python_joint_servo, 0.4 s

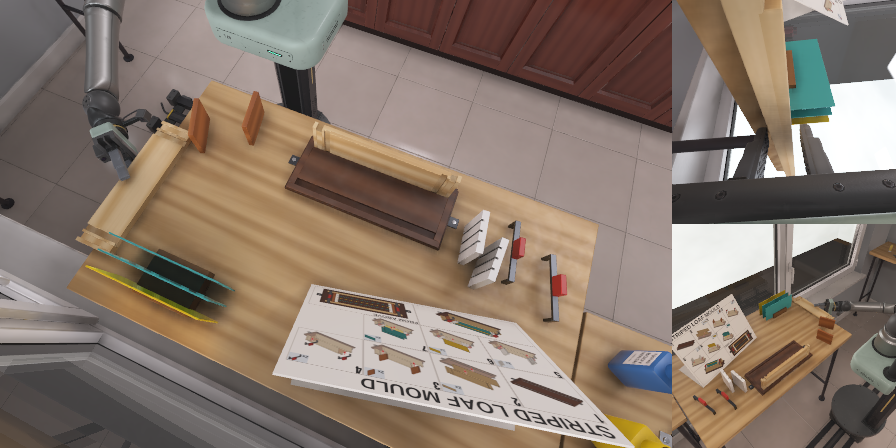R joints 82 110 71 104 1 27 -28, 584 -38 8, 62 79 -1, 1 0 100, 32. Torso joints 542. Base. Camera 720 532 701, -31 -12 -94, -40 92 1
arm.servo_j([1.437, 1.912, 1.235, 1.817, 0.019, 0.470, -0.487])
arm.gripper.move(0.032)
torso.move(0.542)
base.move(0.000, 0.000, 0.000)

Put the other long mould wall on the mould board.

arm.servo_j([1.436, 1.912, 1.235, 1.816, 0.019, 0.469, -0.487])
arm.gripper.move(0.000)
